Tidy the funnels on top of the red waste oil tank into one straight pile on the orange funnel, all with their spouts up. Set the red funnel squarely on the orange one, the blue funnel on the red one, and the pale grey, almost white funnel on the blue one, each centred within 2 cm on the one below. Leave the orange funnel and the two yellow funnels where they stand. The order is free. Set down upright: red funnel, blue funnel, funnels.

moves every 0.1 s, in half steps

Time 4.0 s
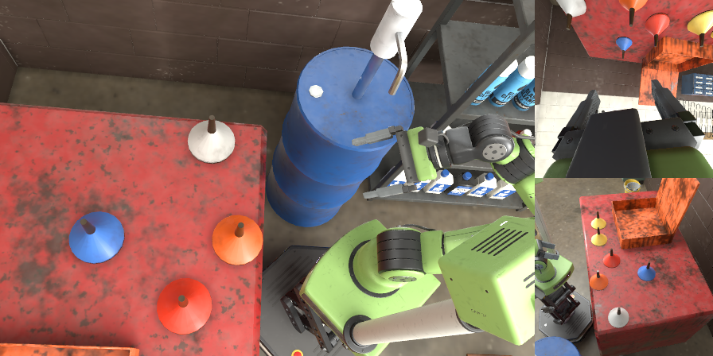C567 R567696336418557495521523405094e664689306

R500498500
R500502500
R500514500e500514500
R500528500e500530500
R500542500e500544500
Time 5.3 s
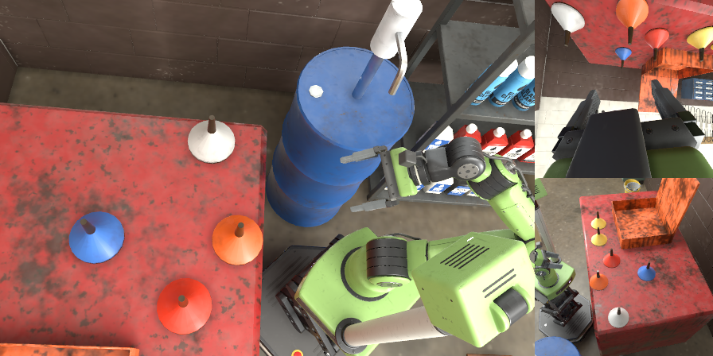C567 R567718335418557495521523405094e665710306

R500542500e500544500
R500542500e500544500
R500538500e499542502
R500530500e497540503
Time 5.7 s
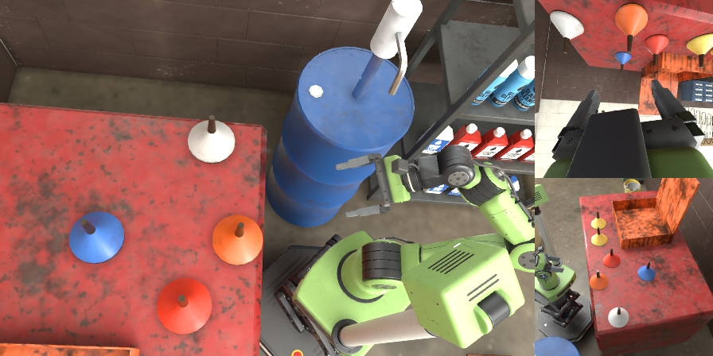C567 R567727335418557495521523405094e665719306

R499518502e497528503
hold
hold
hold
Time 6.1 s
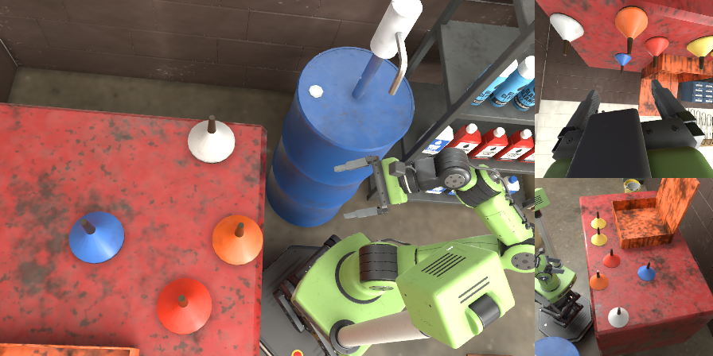C567 R567729336418557495521523405094e664722307

hold
hold
hold
R492500501504498501500
R473498501514494502500
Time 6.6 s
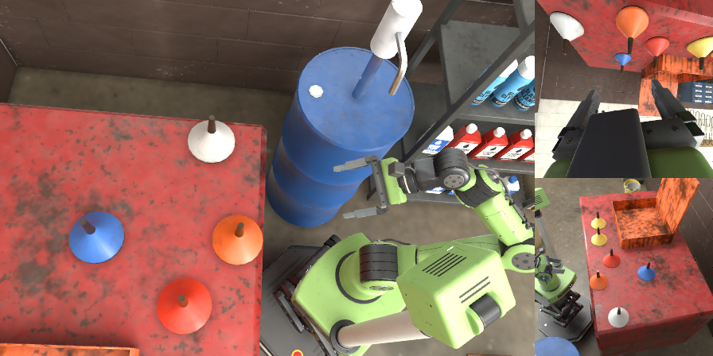C567 R566729336418557496522525406094e664722306

R449494501524488502500e475474508
R428494502536484504500e463464513
R408496501547478506500e452458514
R392500495559474505500e439450514
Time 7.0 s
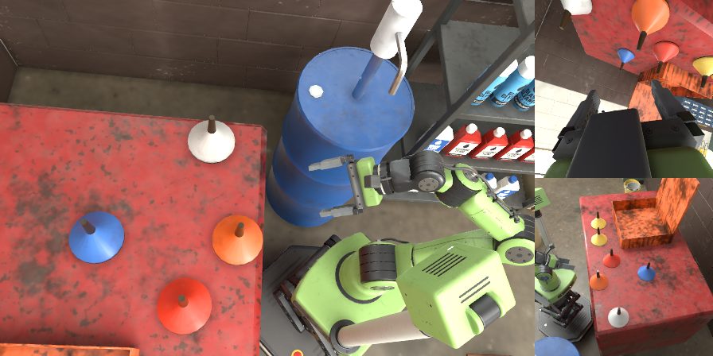C567 R550728336417555500533550420094e657715309

R378506489569468506500e427446512
R368512480579464506500e416444510
R363522473587460508500e405446507
R362530459593456508500e395452503
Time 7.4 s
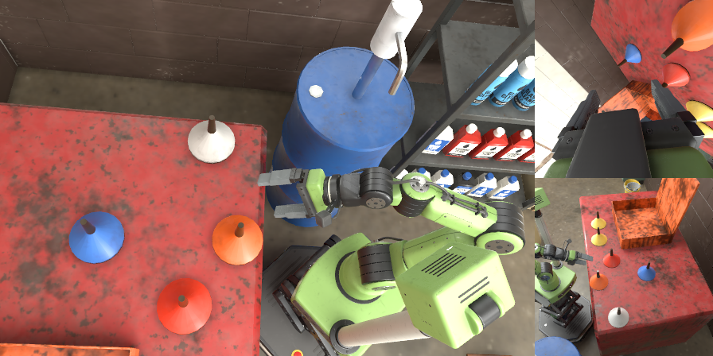C567 R523732331413549507545584469094e639703311

R366538447599454507500e386458498
R375546434603452508500e381466492
R387550423604450510500
R402556412602450510500
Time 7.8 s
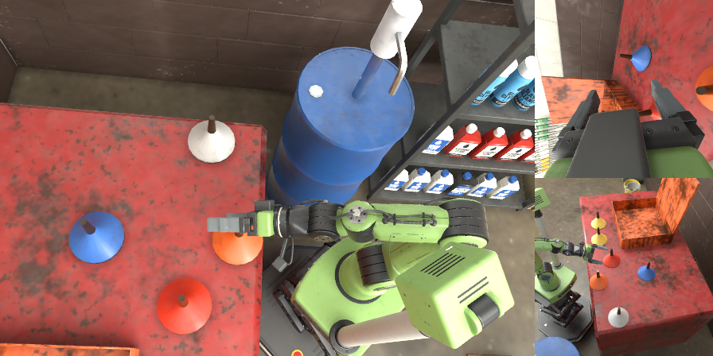C567 R497742317408539508538580546094e615696309

R418558405597450512500
R436558402592452515500
R453558403584456516500
R469554406574460515500
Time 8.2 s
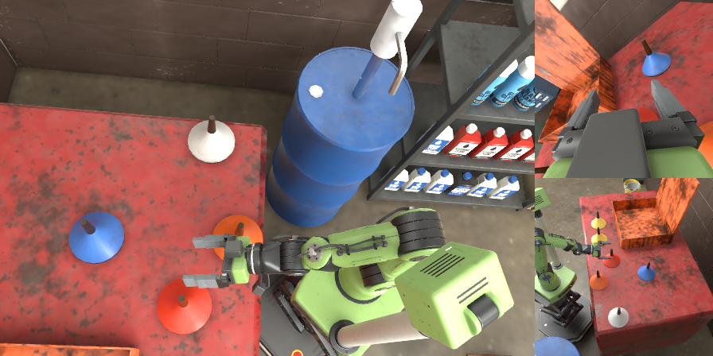C567 R485754298404528498509537592094e593696304

R482546416562464516500
R490538428551470514500
R497530445538478511500
R501520462526484509500
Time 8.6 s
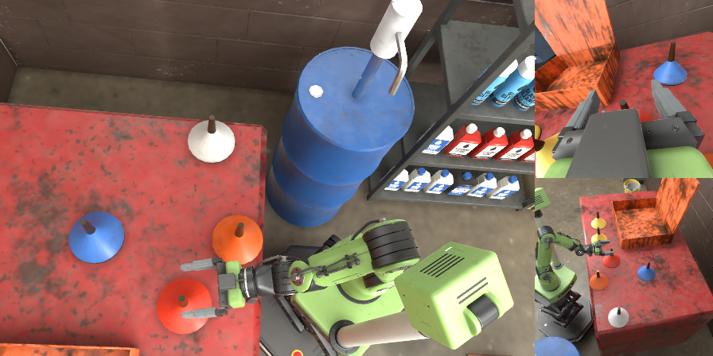C567 R482762284403521488488504599094e581699299

R503510481513492506500
R502502494
R503498500500500500500
hold
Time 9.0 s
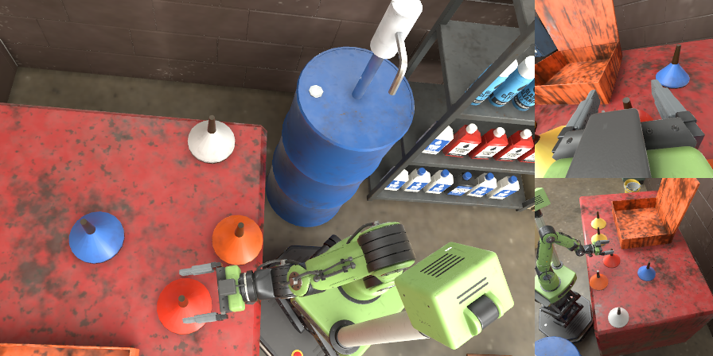C567 R482763282403520486486500599094e578699298

hold
hold
R503496500
R504494501
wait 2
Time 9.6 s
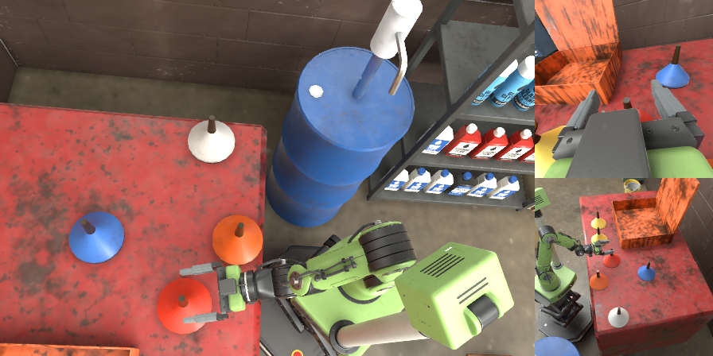C567 R482762283403520486486500599094e579699298

hold
R490510499500500500471
R479526498
R464542496
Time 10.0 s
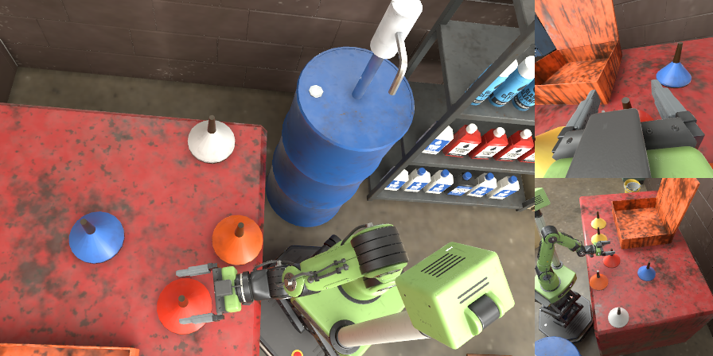C567 R479766282403520486486500599093e575701297

R459546496
R466540497
R480526499
R493512499
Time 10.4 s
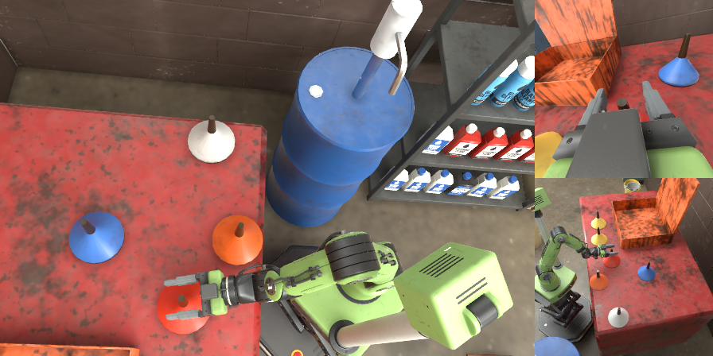C567 R473774282403520486486500599065e564706295

hold
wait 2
R503496500500500500460
R503496500500500500460
R503498500500500500460
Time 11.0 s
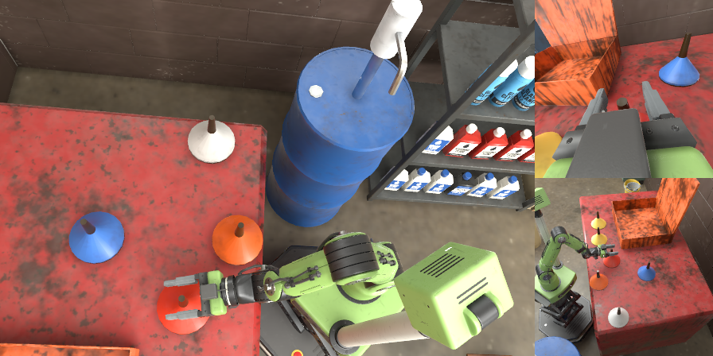C567 R473774281403520486486500599057e564707294

R503498500502500501460
R503498500502500501460
R502498501500500500490
R503486503500500500490
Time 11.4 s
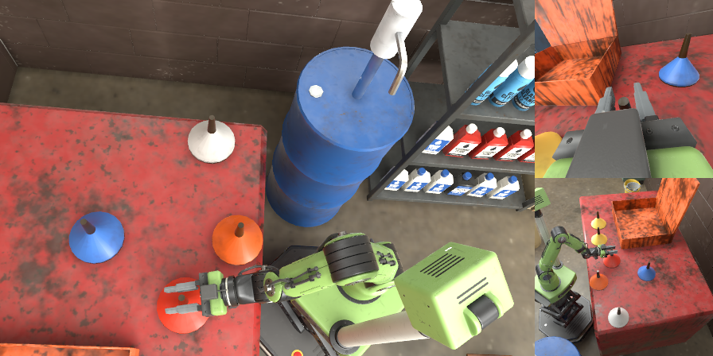C567 R473774281403520486486500599036e563707294

R506466505500502500490
R512438513499504502500
R521414528499506502500
R530400541500510500500
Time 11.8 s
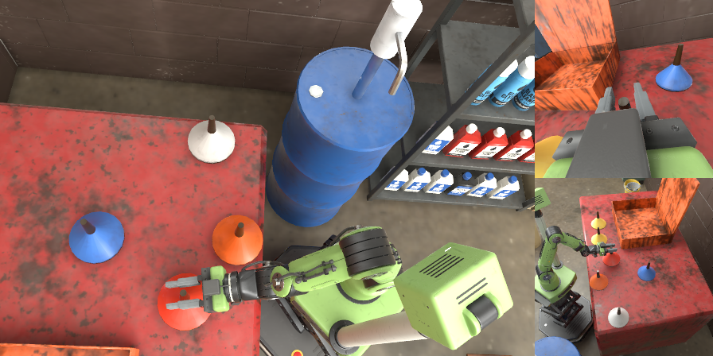C567 R474764284403520489488500599036e573702297

R536396551500512500500
R539396554500514500500
R540398558500514500500
R544404563500516500500
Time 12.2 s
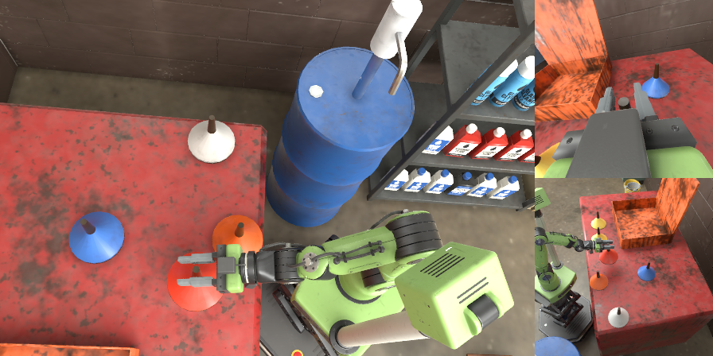C567 R482743295402520497497500600036e594696303

R550412571500516500500
R559432582500518500500
R566458592500518500500
R569484595500518500500e570508520
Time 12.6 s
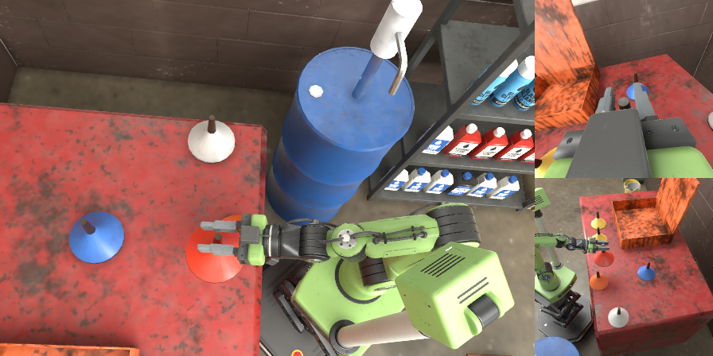C567 R491730308402520507508500600036e611695307

R568502594502518501500e560510519
R558514580500516500500
R543514560500512500500
R526508535500508500500
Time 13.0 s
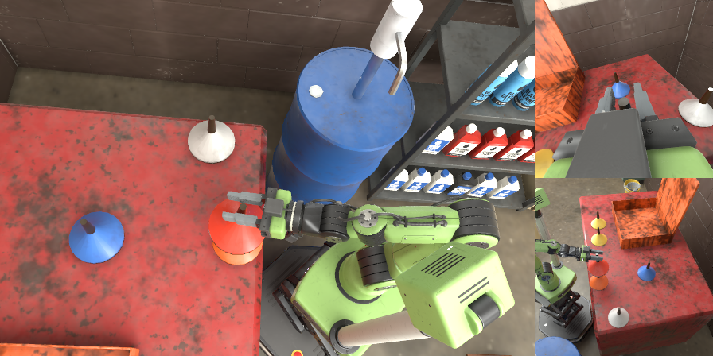C567 R504731327404520520520500598036e622697310

R511504515
hold
hold
hold
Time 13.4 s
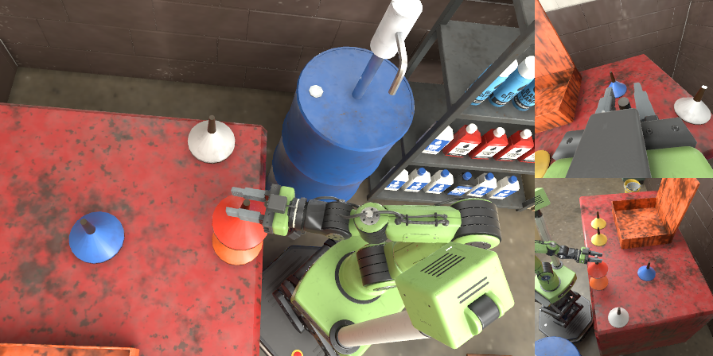C567 R506732329404520521521500598036e622697310

R504508498
R505518497
R504520498
R503514500
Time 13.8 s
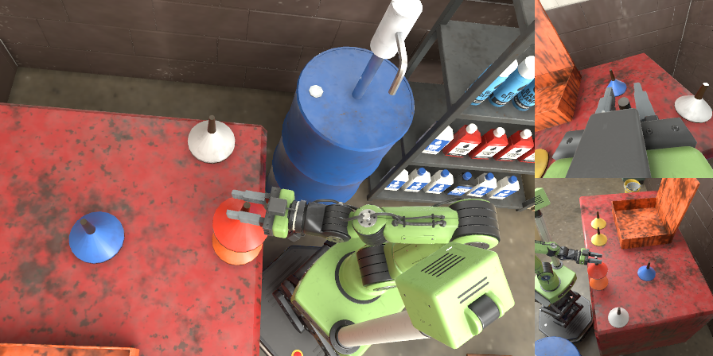C567 R506735329404520521521500598036e622697310

R503510500
hold
R502500501
R502500501
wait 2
R502500501500500500529
hold
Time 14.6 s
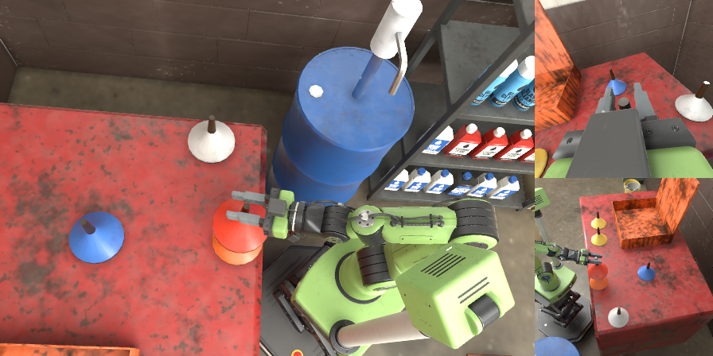C567 R506736329404520521521500598036e621697310

hold
hold
hold
hold
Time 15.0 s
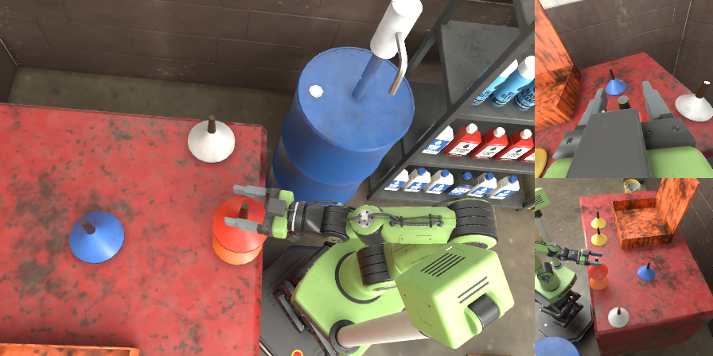C567 R506737329404520521521500598065e621697310

R501486498
R497464497
R478444495
R451434487
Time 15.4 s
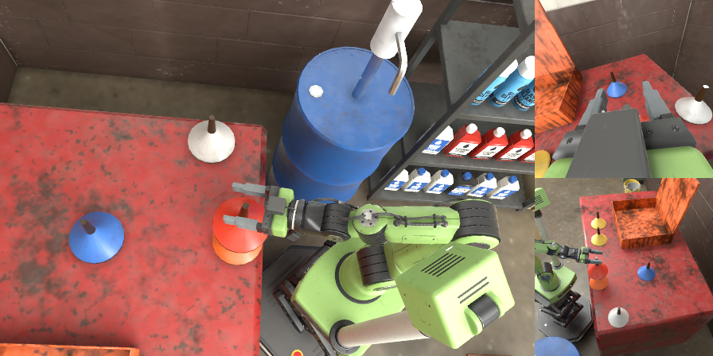C567 R504731328404520521521500598065e621697310

R423444480
R404462474500500503500
R396484478500502503500
R395502482
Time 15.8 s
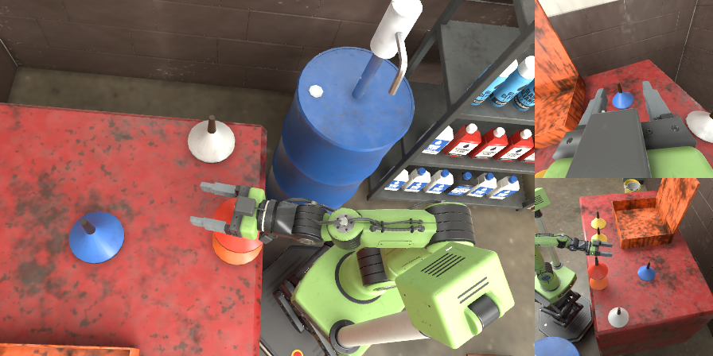C567 R486723324404520521522500598065e605695307

R397518486500504503500
R398532490500506503500
R401542493500506503500
R405550498500508503500
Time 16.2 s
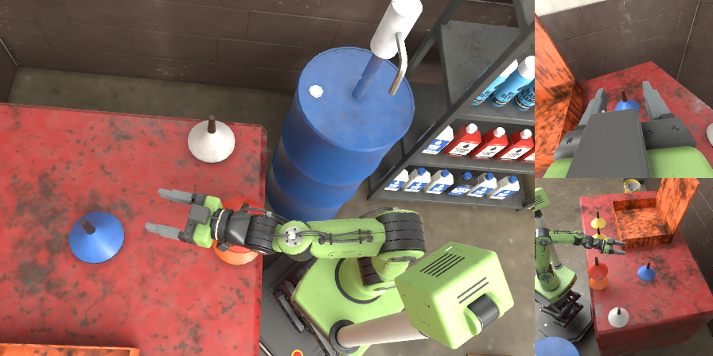C567 R464729321405519525525500597065e582698303

R409556499502508501500
R413562497502508501500
R415564499500508503500e398560472
R418568501500510503500
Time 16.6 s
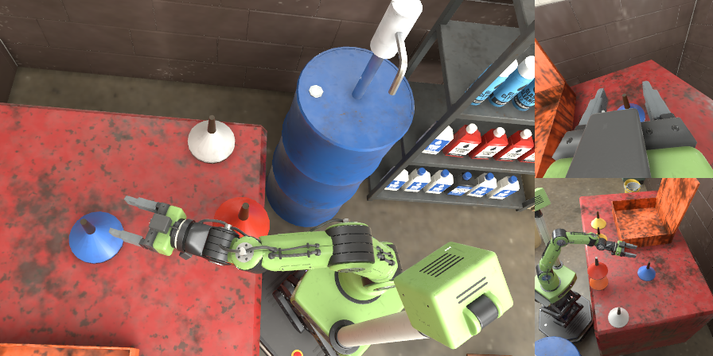C567 R445742321407519531531500595065e560708299

R421572504502508501500
R426574511502506501500
R437568515502504501500
R453554515
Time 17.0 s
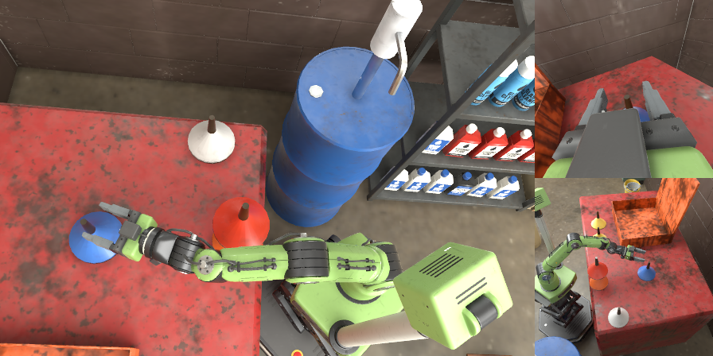C567 R429757323408519535536500593065e543723296

R473532511
R490512505
hold
hold
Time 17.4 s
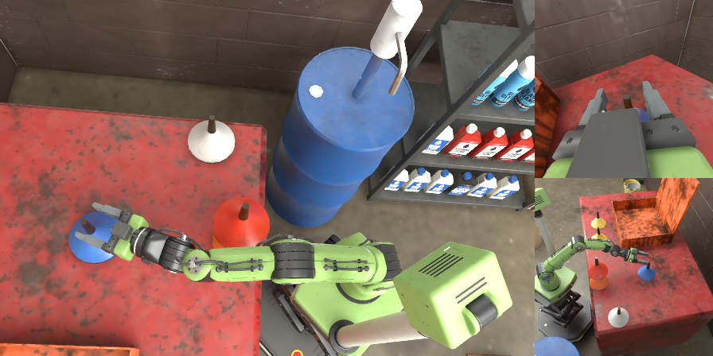C567 R425762324408518535536500593065e539728297

hold
hold
R490512505
R478526510
R466542516
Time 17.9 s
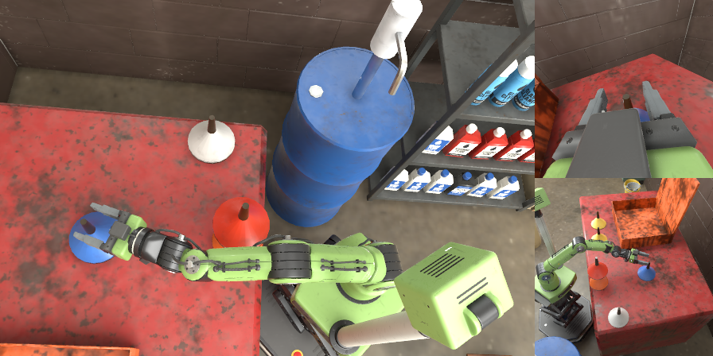C567 R423764325408518535536500593065e537731297

R463546516499502502500
R470540514
R479526509
R493510505
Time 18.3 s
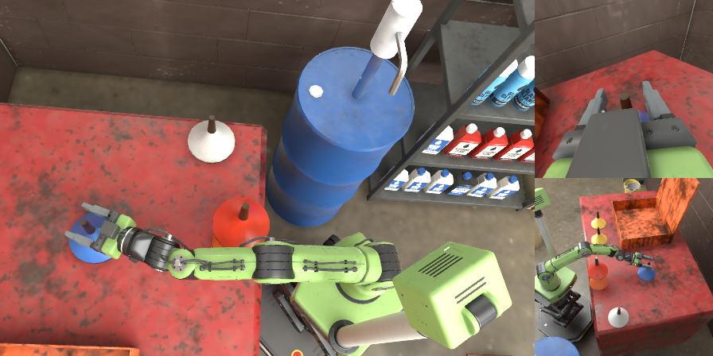C567 R415773328409518536537500593065e531742299

hold
hold
hold
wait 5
R503494500500500500460
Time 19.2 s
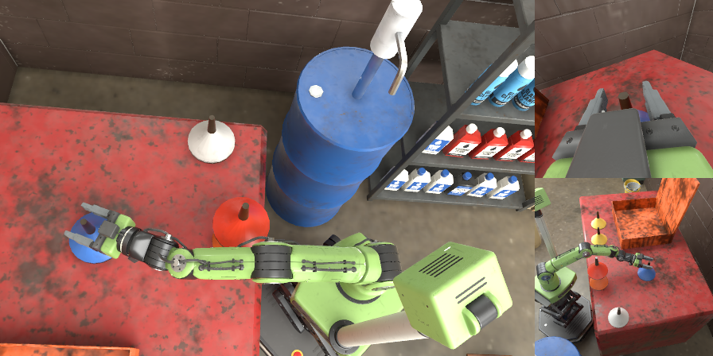C567 R415774328408518536537500593065e530743299

R503496500500500500460
R504496501500500500460
hold
hold
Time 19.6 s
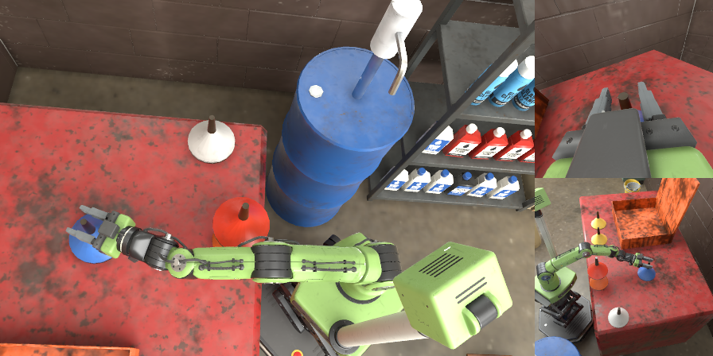C567 R415773328409518536537500593043e530743299

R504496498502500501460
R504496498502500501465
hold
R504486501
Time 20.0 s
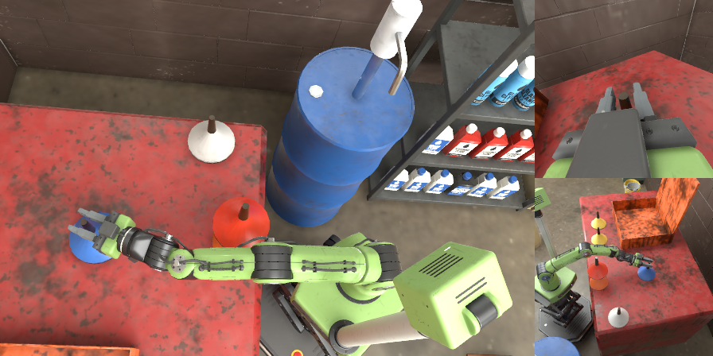C567 R415773328408518536537500593034e530743299

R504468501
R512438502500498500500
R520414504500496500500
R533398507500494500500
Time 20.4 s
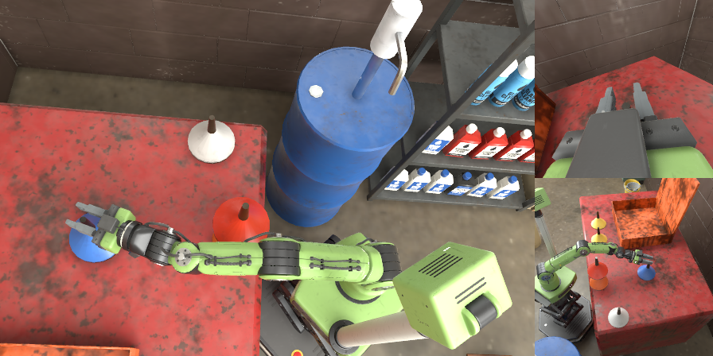C567 R418760328408518535535500594034e533736300

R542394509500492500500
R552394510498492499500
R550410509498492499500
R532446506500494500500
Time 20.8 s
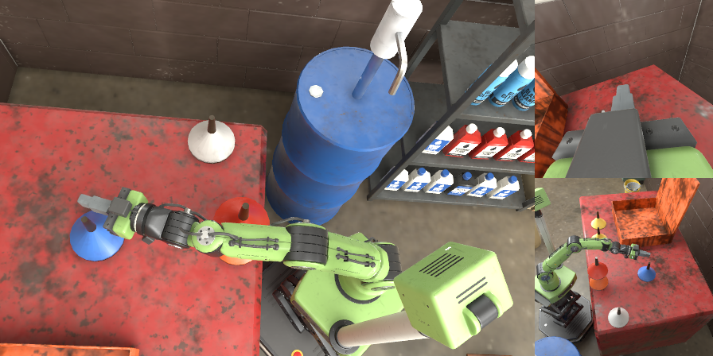C567 R427741330406518529530500595000e545721303

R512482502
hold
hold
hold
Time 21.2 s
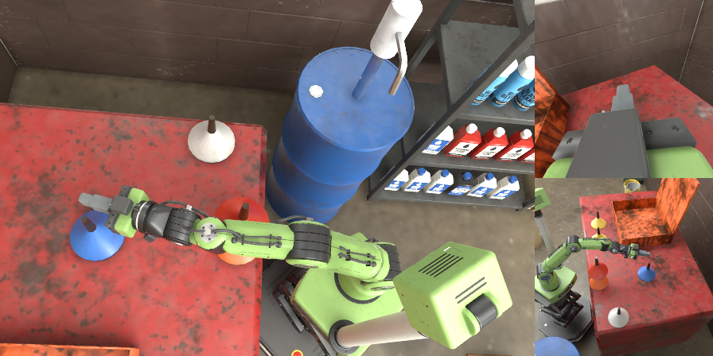C567 R427741330406518529529500596000e546719304

R502516494498504499540
R498542487498510496540
R491570479500516497540
R490582478502518501540
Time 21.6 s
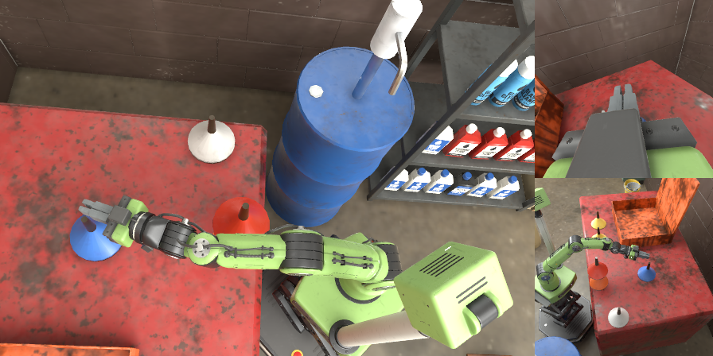C567 R425751328409520536536500593013e543723300

R490576484502514504540
R490556494500508506540
R496528502500504503533
hold
